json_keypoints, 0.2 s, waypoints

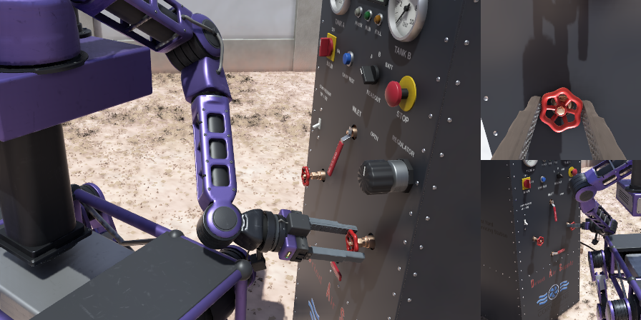R 420 310 569, 71 67 -22, -59 73 34, 46. Camera 653 -389 1056, -51 75 -42, 82 57 3
{"arm": {"points": [335.4, 229.5, 595.4, 439.7, 285.9, 557.5, 400.4, 334.5, 580.0]}}

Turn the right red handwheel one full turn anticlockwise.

{"arm": {"points": [336.2, 229.0, 595.6, 438.9, 290.0, 565.9, 401.8, 330.4, 571.7]}}
